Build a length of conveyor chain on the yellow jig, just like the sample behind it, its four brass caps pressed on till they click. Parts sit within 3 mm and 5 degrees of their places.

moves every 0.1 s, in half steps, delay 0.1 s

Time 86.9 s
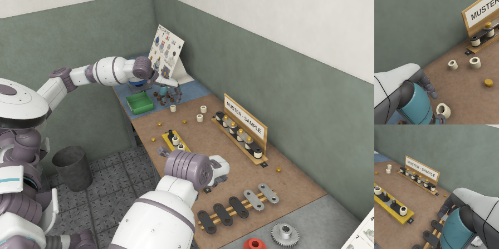C535 R503663404484597520577500563054t522507653i521608655m509554593e438640279 L464692584501600501409501458023t521472653i522412655m508446592e327652593

L500518500500498500500
L500534500
L500540500
L499534499
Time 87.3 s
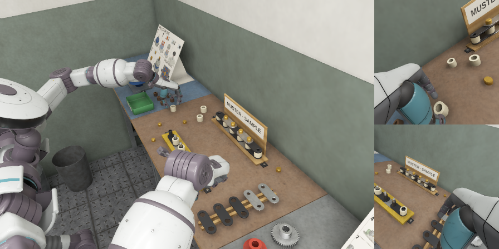C535 R503663404484597520577500563054t522507653i521608655m509554593e438640279 L464697584501600501410501457023t521472653i522412655m508446592e327653593

L499520499
L500506500
hold
hold
Lt500498500i500502500
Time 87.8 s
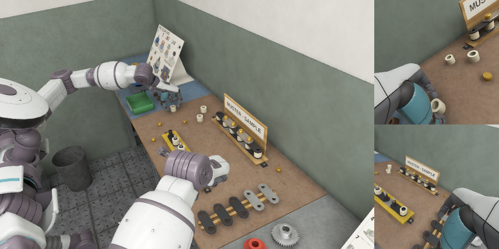C535 R503663405484597520577500563054t522507653i521608655m509554593e438640279 L464700584501600501410501457023t521472653i522412655m508446592e326654593

Lt501495500i501505500
Lt500492500i501509500
Lt500490500i501511500
Lt500490500
Lt500500499i500502499
